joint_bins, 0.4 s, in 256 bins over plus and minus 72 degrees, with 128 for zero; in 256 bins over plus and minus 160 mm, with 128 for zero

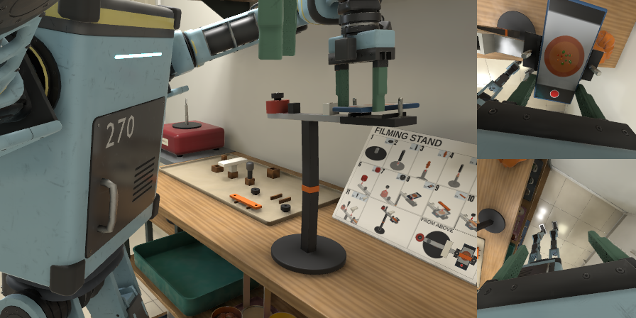R joints 122 44 -74 104 -64 115 -111, 373 -216 495, 0 0 -100, 0 -100 0, 110. L joints 120 28 -93 92 106 -90 107, 477 104 392, 8 -9 -99, 68 -72 12, 71. Torso joints 509. Base. Camera 432 -654 498, -22 94 -27, 97 23 0

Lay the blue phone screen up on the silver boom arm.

128 128 128 128 128 128 128 255 127 128 128 129 127 129 129 143 128 128 128 128
